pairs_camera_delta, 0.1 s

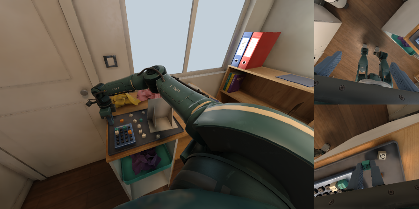R -276 101 633, 0 81 59, -22 -58 79, 18. L -375 119 113, 0 81 59, 67 -44 60, 110. Base. Head -48 36. Camera 497, 0 -81 -59

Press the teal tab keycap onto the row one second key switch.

R: position x=+20 y=-16 z=-29 rotation rx=+0.0 ry=-1.6 rz=-1.2 grip=-3 | L: position x=+0 y=+0 z=+0
